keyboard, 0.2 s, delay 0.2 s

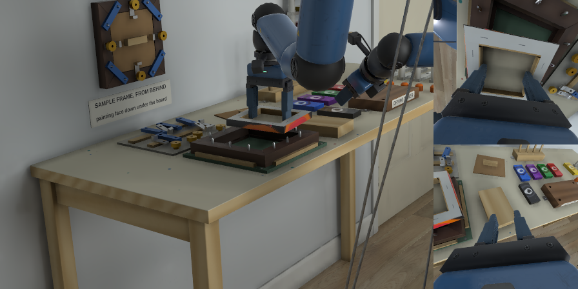R 293 394 1711, -33 58 75, 76 -31 57, 36. L 100 418 1655, -3 100 1, -85 -3 53, 79. Base. Camera 500, -2 28 96, 100 6 0

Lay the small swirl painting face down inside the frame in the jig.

R> a5 w11 k11 e13 j5 L> a8 f1 s4 k1 e19 z3
